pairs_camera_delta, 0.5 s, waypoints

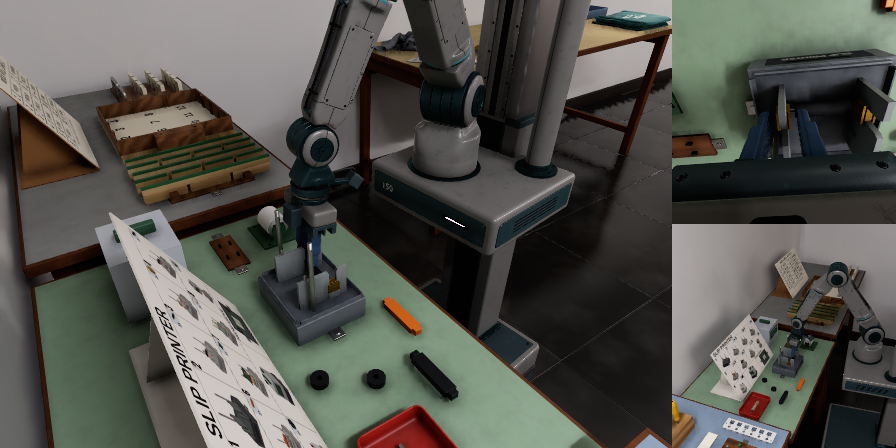R -53 58 875, -7 86 50, 53 46 -71, 28. Base. Camera 610, -2 -83 -55

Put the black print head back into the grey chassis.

position x=+2 y=-27 z=-20 rotation rx=+0.0 ry=-0.8 rz=-0.6 grip=+3 | base forward=+0 left=+0 turn_left=+0.0
